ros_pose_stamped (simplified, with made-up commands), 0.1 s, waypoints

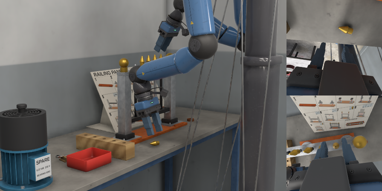R 387 -99 372, 50 0 -87, 0 -100 0, 38. L 229 178 74, -29 -7 -96, -4 -100 8, 44. Base. Camera -681 1491 483, 58 -79 -17, -81 -59 -1
right_pose: {position: {x: 0.3872, y: -0.0987, z: 0.3722}, orientation: {x: 0.966, y: -0.001, z: 0.259, w: 0.002}}
right_gripper: {position: 0.0384}
left_pose: {position: {x: 0.2292, y: 0.1784, z: 0.0742}, orientation: {x: 0.988, y: -0.026, z: -0.145, w: 0.038}}
left_gripper: {position: 0.0444}
base: {forward: 0.0000, left: 0.0000, turn_left: 0.000}

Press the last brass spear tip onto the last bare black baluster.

right_pose: {position: {x: 0.3874, y: -0.0986, z: 0.3725}, orientation: {x: 0.965, y: -0.006, z: 0.262, w: 0.001}}
left_pose: {position: {x: 0.2295, y: 0.1761, z: 0.0741}, orientation: {x: 0.961, y: 0.175, z: -0.200, w: 0.073}}
base: {forward: -0.0001, left: 0.0000, turn_left: -0.001}
